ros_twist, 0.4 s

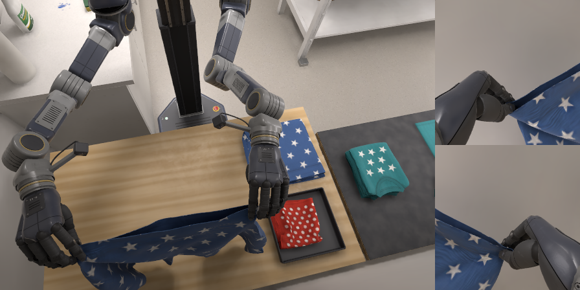R 823 -304 1318, 75 23 -62, 59 18 79, 0, tips 16 38 125, 22 52 126, 4 48 125, -13 47 122, -28 49 109. L 823 50 1318, 75 -23 -62, -59 18 -79, 0, tips 15 -42 124, 22 -51 126, 4 -47 125, -13 -47 122, -28 -49 110. Base. Camera 885 -49 1852, -39 10 -92, 22 97 1

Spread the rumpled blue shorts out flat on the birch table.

right_twist: {linear: {x: 0.016, y: 0.005, z: -0.131}, angular: {x: 0.00, y: 0.00, z: -0.06}}
right_gripper: {position: 0.000}
right_thumb: {thumb_x: 0.000, thumb_y: 0.000, thumb_z: 0.000}
right_index: {index_x: 0.000, index_y: 0.000, index_z: 0.000}
right_middle: {middle_x: 0.000, middle_y: 0.000, middle_z: 0.000}
right_ring: {ring_x: 0.000, ring_y: 0.000, ring_z: 0.000}
right_little: {little_x: 0.000, little_y: 0.000, little_z: 0.000}
left_twist: {linear: {x: 0.016, y: 0.010, z: -0.132}, angular: {x: 0.00, y: 0.01, z: 0.07}}
left_gripper: {position: 0.001}
left_thumb: {thumb_x: 0.000, thumb_y: 0.000, thumb_z: 0.000}
left_index: {index_x: 0.000, index_y: 0.000, index_z: 0.000}
left_middle: {middle_x: 0.000, middle_y: 0.000, middle_z: 0.000}
left_ring: {ring_x: 0.000, ring_y: 0.000, ring_z: 0.000}
left_little: {little_x: 0.000, little_y: 0.000, little_z: 0.000}
cmd_vel: {linear: {x: 0.000, y: 0.000}, angular: {z: 0.000}}
